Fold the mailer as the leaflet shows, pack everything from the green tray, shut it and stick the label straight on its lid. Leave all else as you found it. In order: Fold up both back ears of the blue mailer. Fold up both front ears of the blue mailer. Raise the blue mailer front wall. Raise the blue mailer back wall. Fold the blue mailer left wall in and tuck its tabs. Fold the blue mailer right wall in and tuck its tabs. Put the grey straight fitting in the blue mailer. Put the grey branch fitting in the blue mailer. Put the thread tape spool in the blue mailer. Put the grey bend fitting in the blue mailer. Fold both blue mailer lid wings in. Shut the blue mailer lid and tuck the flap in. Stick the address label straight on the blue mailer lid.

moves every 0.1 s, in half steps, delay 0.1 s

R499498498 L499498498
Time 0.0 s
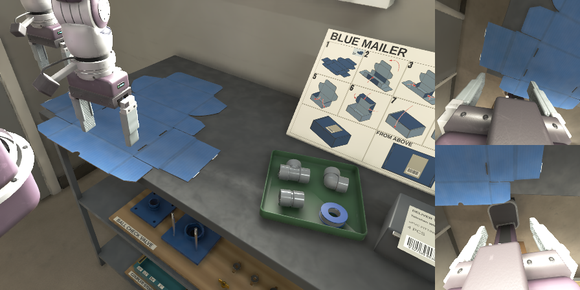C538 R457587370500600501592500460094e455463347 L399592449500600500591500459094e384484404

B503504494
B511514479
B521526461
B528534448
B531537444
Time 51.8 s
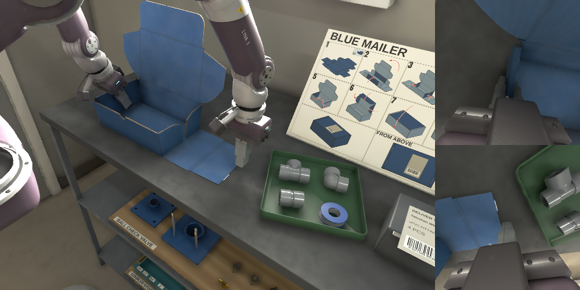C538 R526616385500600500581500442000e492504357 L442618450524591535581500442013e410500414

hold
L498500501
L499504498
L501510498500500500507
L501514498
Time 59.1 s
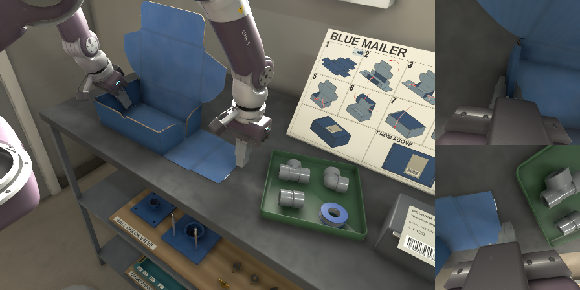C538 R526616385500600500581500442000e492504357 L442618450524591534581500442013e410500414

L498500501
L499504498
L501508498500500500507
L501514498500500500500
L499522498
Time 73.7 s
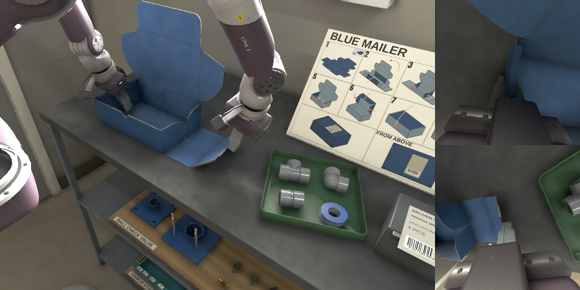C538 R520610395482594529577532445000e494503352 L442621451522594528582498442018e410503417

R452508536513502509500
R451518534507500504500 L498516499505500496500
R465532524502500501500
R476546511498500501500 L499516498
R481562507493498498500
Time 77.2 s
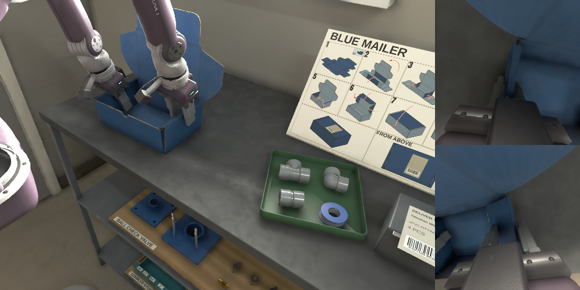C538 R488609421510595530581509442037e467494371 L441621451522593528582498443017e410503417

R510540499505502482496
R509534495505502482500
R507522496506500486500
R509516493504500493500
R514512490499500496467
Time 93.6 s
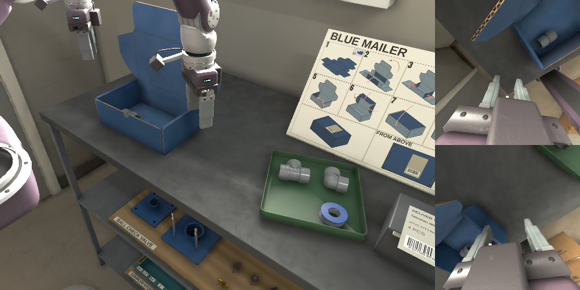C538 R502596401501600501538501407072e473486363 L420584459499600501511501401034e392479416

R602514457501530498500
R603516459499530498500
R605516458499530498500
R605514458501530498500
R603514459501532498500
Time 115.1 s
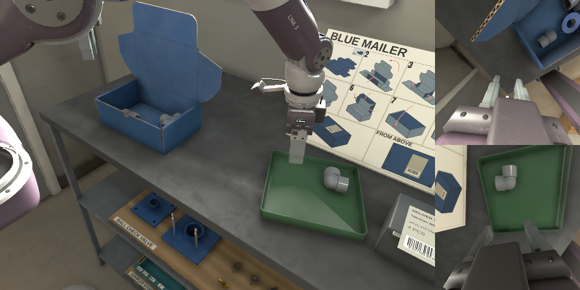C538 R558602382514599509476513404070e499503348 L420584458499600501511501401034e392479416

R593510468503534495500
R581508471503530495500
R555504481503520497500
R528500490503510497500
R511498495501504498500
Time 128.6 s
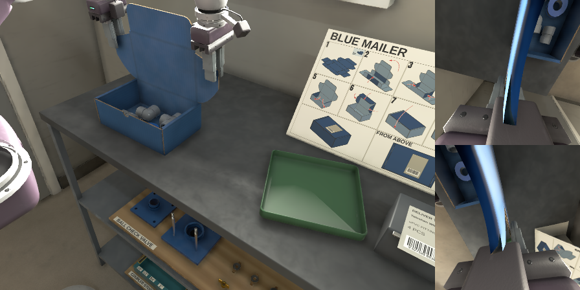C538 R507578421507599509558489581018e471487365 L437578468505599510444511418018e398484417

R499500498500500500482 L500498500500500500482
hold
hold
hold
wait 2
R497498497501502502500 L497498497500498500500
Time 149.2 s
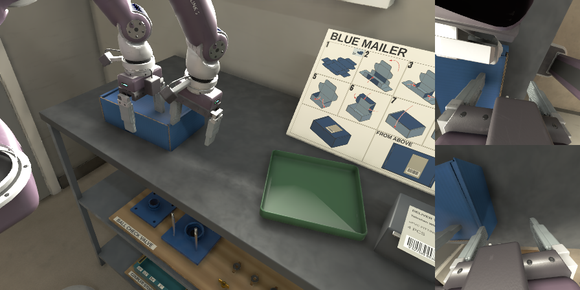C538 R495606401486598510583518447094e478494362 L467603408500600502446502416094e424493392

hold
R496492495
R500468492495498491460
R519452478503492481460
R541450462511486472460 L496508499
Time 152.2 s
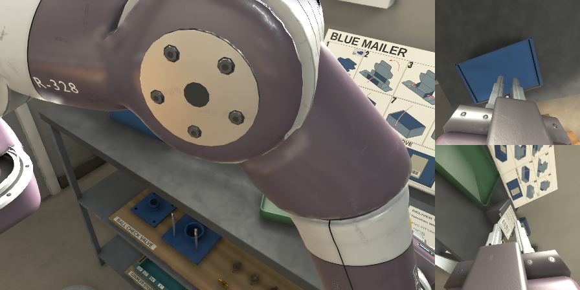C538 R582593315558540570538410521030e507512288 L475583436512598513551505414020e417488400

R532500466489482476500 L508490529502464493500
R517500479494490485500 L511490530502464493500
R504498493498498494500 L511490530503464495500
L508492527501468496500
L506492523500472494500
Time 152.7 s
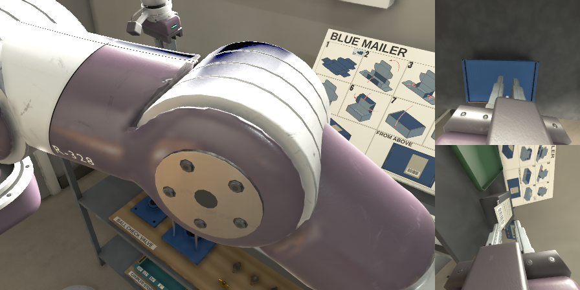C538 R588593310555537575522407530030e509522283 L479580444512598519577503436020e418491402

L503496518501480496500
L500496508501490498500
L499496502502496499500
hold
hold
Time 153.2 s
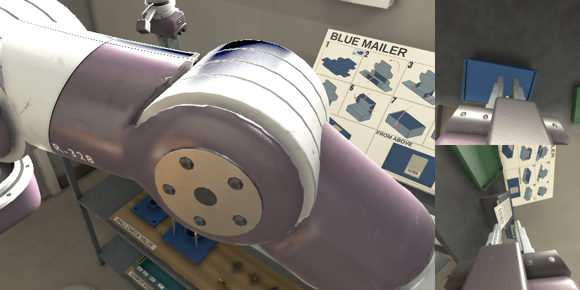C538 R588593310556537574522407530030e509522283 L480579447511597521585501447020e419493403

hold
hold
R496496501
L496498499
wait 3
R500512506510500491500
R505528511520500484500
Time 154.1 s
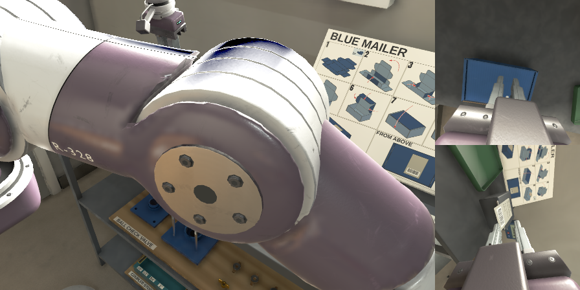C538 R587593310556537574522407530030e509522283 L480580447511597521585502447020e419493403

R508536512526500480500
R510534512526502480500
R511530518526502480500
R515524525524500481500
R520516534517500487500
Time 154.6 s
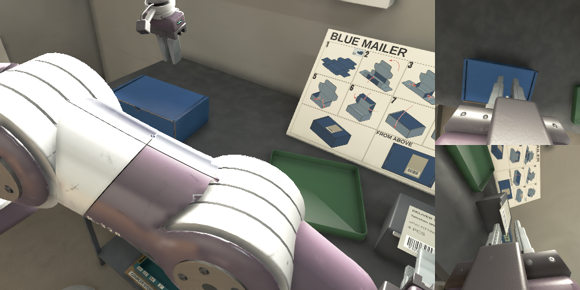C538 R590602314559511580507401509030e510546284 L480580447512597521585502447020e419493403

R523506537510502491500
R515500523
hold
R498496501502500499500
R498496499502500499470
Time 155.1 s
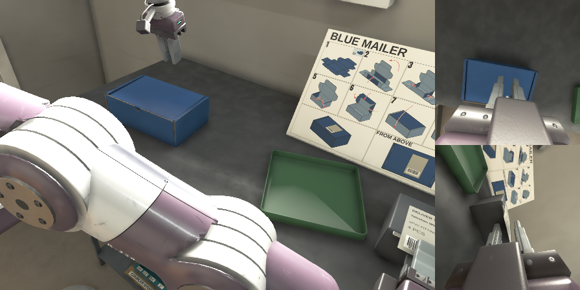C538 R595604320560500580500400501030e509560289 L480580448511597521585502447020e419493403

hold
hold
R496496501
R496492501
R493474498497500503500
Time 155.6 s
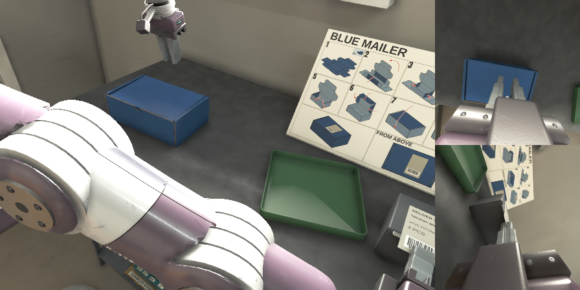C538 R595604320560500580500400500000e509561289 L480580447511597521585502447020e419493403

R490456494491500507500
R487446491490500509500
R488444493490500509500
R490448494491498507500
R492456494493498506500
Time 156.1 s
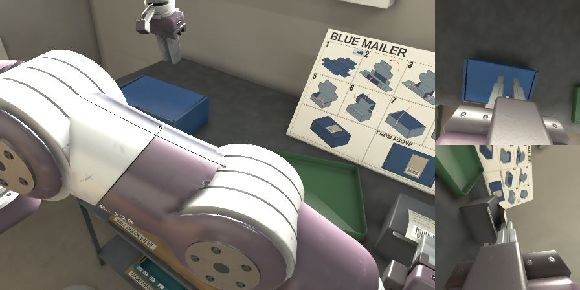C538 R594594319560508579505400507000e511541287 L480579447511597521585502447020e419493403

R495470495495498504500
R495482497496500501500
R496490499498500501500
hold
hold
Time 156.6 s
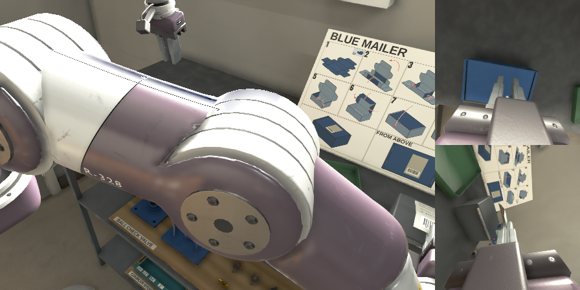C538 R593588318560513579508401511000e511531286 L480580447511597521585502447020e419493403

hold
R461482523
R424468548
R412466564500498500500 L494498500499500498500
R414476572
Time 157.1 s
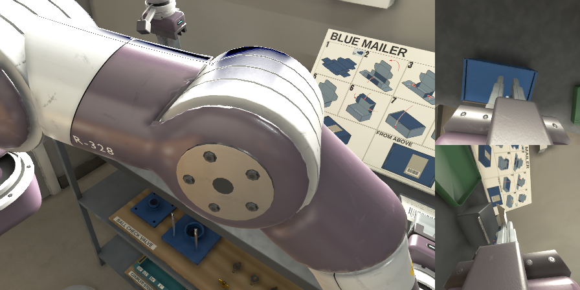C538 R586585323560514579508401511000e510522288 L480580447511597521585502447020e419493403

R418486577502498499500
R422494578
R423498580
R421496580e499480550 Le501502498
R421496580501496498500
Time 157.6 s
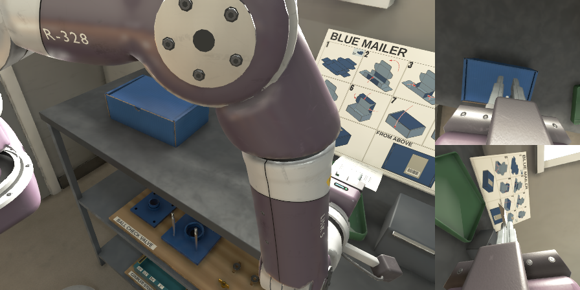C538 R564582343560513579508401510000e506509300 L480580447512597521585501447020e419493403

R421496580
R423496580
R423498580
R423498580
R422496578
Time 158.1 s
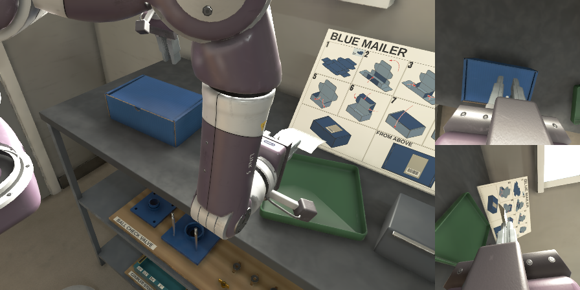C538 R544582365559512580507401510000e504506317 L480580447512597521585501447020e419493403

R422496578
R424498577
R426498577
R424498577502498499500
R424496577
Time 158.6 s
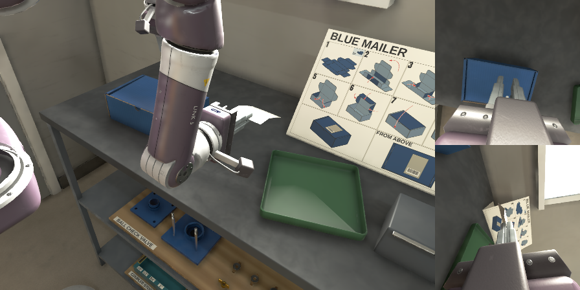C538 R523582386558512580507401510000e495506342 L480580447512597521585501447020e419493403

R424496577499498498500
R421498574499498498500
R418498571
R415500567
R412500564
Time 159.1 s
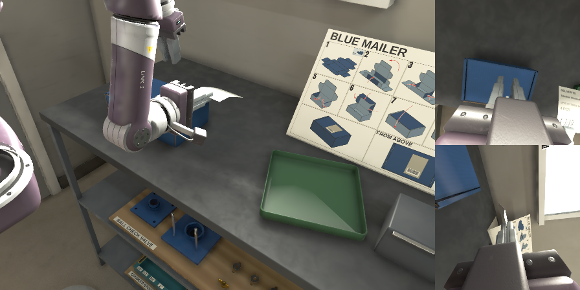C538 R502582407558511581506401509000e473507366 L479580447512597521585501447020e419493403

R411500562
R411500560501498498500
R414500557e410506533 Le499502502
R419502552
R438500538
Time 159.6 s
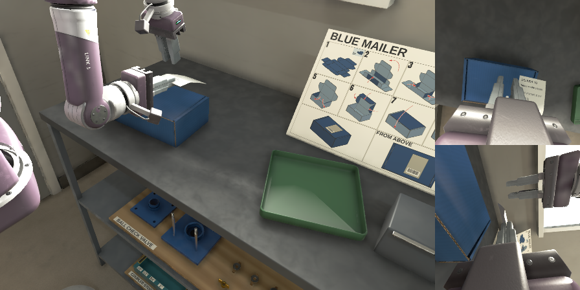C538 R479582424557510581506400508000e445508378 L479580447512597521585501447020e419493403

R457498524 L499498498
R477498515
R490500507
hold
R498498499
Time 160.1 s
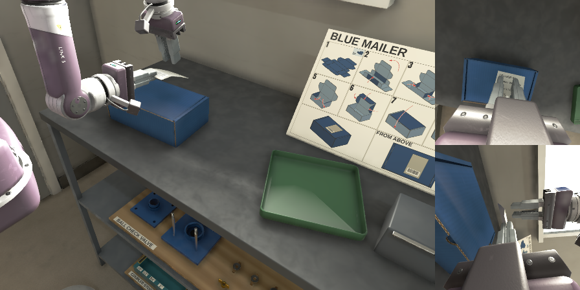C538 R468582431557510581506401508000e435508379 L479580447512597521585501447020e419493403

hold
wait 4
R501498498
hold
hold
hold
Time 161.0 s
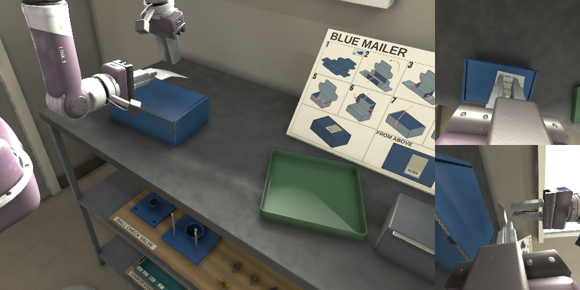C538 R468582431557510582506401508000e435508379 L479580448512597521585501447020e419493403

R493538490509494493500 L503538503493500504520
R489574482516488489500 L506580507486500510500
R494576485512490492500 L506598507490500507500
R497556490507496496500 L502592501
R496528493 L499560496500500500500
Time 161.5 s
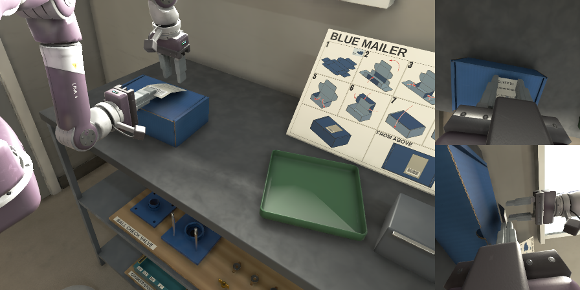C538 R467596429553501585500400500000e436525383 L481596449507599514585501447040e424506408

L496528495
L497512497
R497496497500500500510 L498516499
R498492499
R497490497
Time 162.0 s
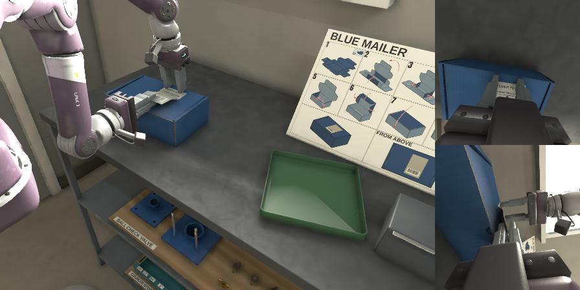C538 R467598428553500585500400500010e436530383 L481602449508599513585500447039e425511409

R492492488
R484496473498500501500
R474504459493500504500
R470516452488502508500
R484538473486502508500
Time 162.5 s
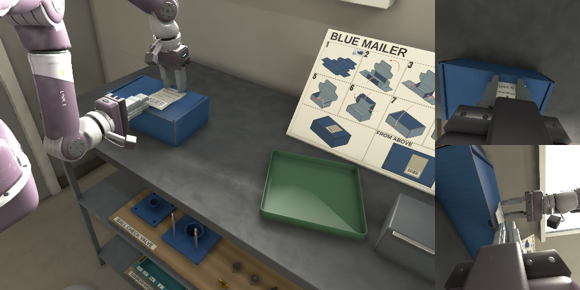C538 R462598421553504585502400504010e432528382 L481602449508599513585500447039e425511409

R502550501486502508500 L495514495
R507536509 L486514479
R502512501497500503500 L472514458
L462514444
L460514438
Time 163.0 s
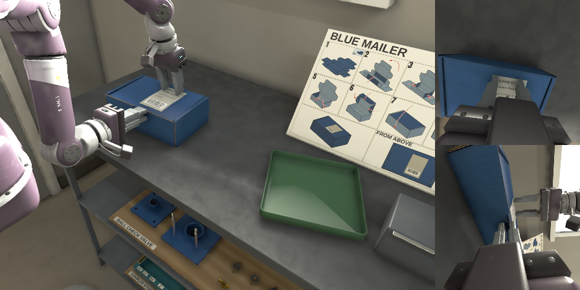C538 R461606420553513584507401511011e429531382 L478602445509599514585500447040e424507407

L461514440
R503500503 L461512440
L461512440
L462512444
L473510462
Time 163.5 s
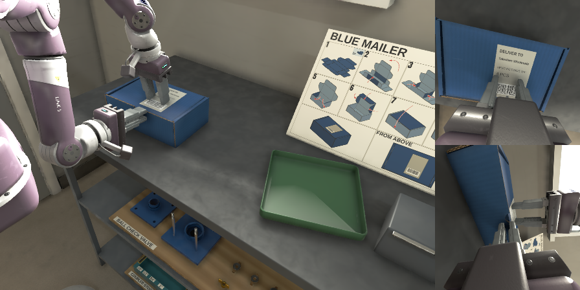C538 R461606420553513584507401511011e429531382 L470602431509598515585500447039e422497401

hold
hold
hold
R496500495 L494496493
R498496484496500501500 L493480496
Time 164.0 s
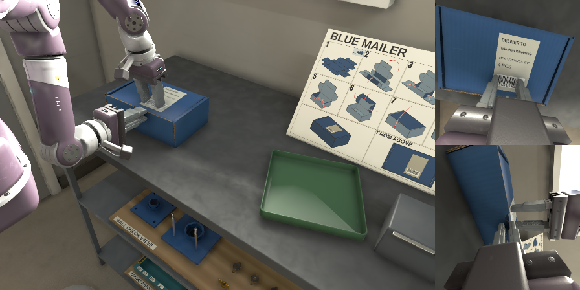C538 R461606420553513584507401511011e429531382 L468603428508599514585500447040e421495399

R518480462488500508500 L486450508
R543462445479500514500 L470430519
R561454442476500517500 L451438532498500501500
R570452445474500518540 L436452547498500501540
R573452449473500516540 L430460555
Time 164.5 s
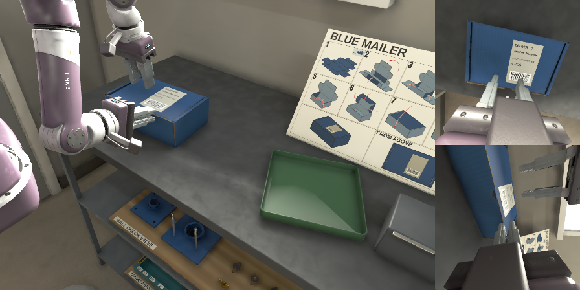C538 R471598409550532580517405527010e440516379 L460590434508599513585500447042e414486399

R571450449473500516540 L428460555
R568450448474502518532 L428460553
R563454451478502517500 L429460551499498502500
R539470468486500508500 L432462548
R513488488 L441468543501500502500
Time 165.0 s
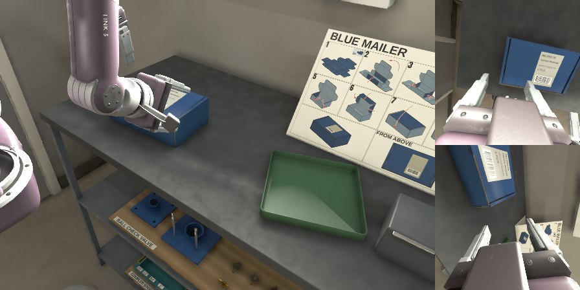C538 R490586396544556570530417547080e465486359 L441579449507599512585500447080e400477405

R502498499498500501500 L459478530
L476488517
hold
L498496501
hold
